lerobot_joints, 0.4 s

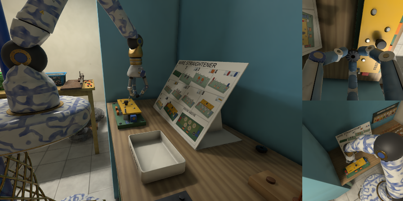R joints -8 24 9 117 -6 40 -133, 449 114 95, 1 0 -100, -91 42 -1, 23, tips 0 -19 146, 18 10 146, -17 10 146. Torso joints 536. Base. Camera 285 -586 280, 31 90 -29, 95 -32 1
{"j1.pos": -8.5, "j2.pos": 23.5, "j3.pos": 9.5, "j4.pos": 116.6, "j5.pos": -6.5, "j6.pos": 39.7, "j7.pos": -133.0, "grip.pos": 16, "thumb_x.pos": 0.0, "thumb_y.pos": -19.0, "thumb_z.pos": 145.9, "index_x.pos": 17.8, "index_y.pos": 10.0, "index_z.pos": 145.9, "middle_x.pos": -16.9, "middle_y.pos": 10.0, "middle_z.pos": 146.1, "t1.pos": 535.7, "forward.pos": 0.0, "left.pos": 0.0, "turn_left.pos": 0.0}

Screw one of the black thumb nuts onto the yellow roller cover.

{"j1.pos": -13.5, "j2.pos": 24.3, "j3.pos": 16.5, "j4.pos": 115.8, "j5.pos": -10.2, "j6.pos": 40.8, "j7.pos": -139.8, "grip.pos": 6, "thumb_x.pos": 0.0, "thumb_y.pos": -5.2, "thumb_z.pos": 139.7, "index_x.pos": -0.8, "index_y.pos": 0.0, "index_z.pos": 136.0, "middle_x.pos": 1.1, "middle_y.pos": -0.8, "middle_z.pos": 136.1, "t1.pos": 535.7, "forward.pos": 0.0, "left.pos": 0.1, "turn_left.pos": 0.0}
